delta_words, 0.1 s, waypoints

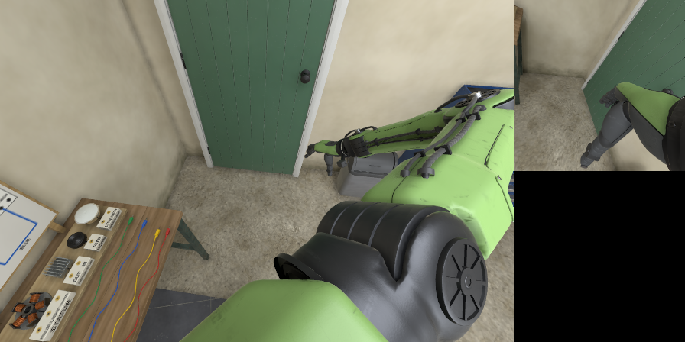R 243 655 504, 0 100 0, -62 0 78, 96, tips 15 -12 123, 21 106 124, 4 106 125, -13 107 122. Base. Camera 891, 0 81 58, 100 0 0

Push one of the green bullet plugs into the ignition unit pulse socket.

R right 3 up 4 near 1 tipnear 1t500500500 B500500637
